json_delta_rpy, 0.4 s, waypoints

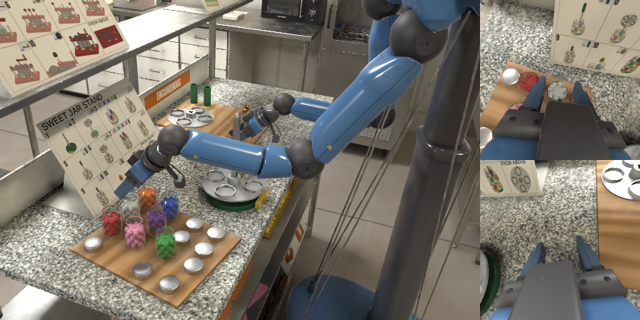R 506 -216 915, 77 0 -64, 0 -100 0, 62. L 733 230 968, 62 -16 -77, -26 -97 -1, 55. Base. Camera 359 1175 1623, 7 -87 -50, -99 -11 4

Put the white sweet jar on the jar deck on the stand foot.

{"right": {"position": {"x": -0.1, "y": 0.0, "z": 0.1}}, "left": {"position": {"x": -0.3, "y": -0.9, "z": -23.8}}, "base": {"forward": 0.0, "left": 0.1, "turn_left": 0.0}}
